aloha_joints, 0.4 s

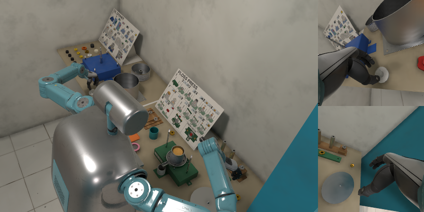R joints 124 63 -93 130 72 -101 91, 463 -294 278, -1 -2 -100, 87 -50 0, 80, tips 15 -1 124, 24 94 125, 7 94 125. L joints 121 115 -120 78 88 -40 -6, 302 738 62, 0 0 -100, -87 -50 0, 39, tips 15 -20 124, 24 -74 125, 6 -74 125. Torso joints 234. Base. Camera -200 -653 1264, 45 58 -68, 84 -53 10
[2.120, 2.010, -2.094, 1.365, 1.532, -0.703, -0.106, 0.41, 0.015, -0.020, 0.124, 0.024, -0.074, 0.125, 0.006, -0.074, 0.125, 2.156, 1.102, -1.619, 2.272, 1.255, -1.762, 1.596, 0.84, 0.015, -0.001, 0.124, 0.024, 0.094, 0.125, 0.007, 0.094, 0.125, 0.234, 0.000, 0.000, 0.000]

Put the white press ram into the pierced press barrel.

[2.140, 1.984, -2.220, 1.330, 1.546, -0.602, -0.091, 0.42, 0.015, -0.019, 0.124, 0.025, -0.074, 0.125, 0.006, -0.075, 0.125, 2.156, 1.103, -1.619, 2.273, 1.255, -1.762, 1.596, 0.84, 0.015, -0.002, 0.124, 0.024, 0.094, 0.125, 0.007, 0.094, 0.125, 0.234, 0.000, 0.000, 0.000]
